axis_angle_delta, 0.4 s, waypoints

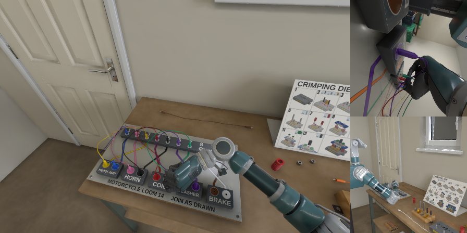R 355 113 912, 9 88 -46, -99 11 1, 0, tips 18 36 106, 19 55 108, 7 45 63, -10 43 56, -22 42 51. Base. Camera 133 17 1430, 70 18 -69, 24 -97 0

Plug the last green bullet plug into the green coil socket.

position: 0.0 0.0 -0.4; rotation: -0.97 -0.25 -0.06 0.1; gripper: 0.0; thumb: 0.1 0.8 -0.3; index: 0.2 -0.8 -0.4; middle: 0.0 0.0 0.0; ring: 0.0 0.0 0.0; little: 0.0 0.0 0.0
base: 0.0 0.0 0.0
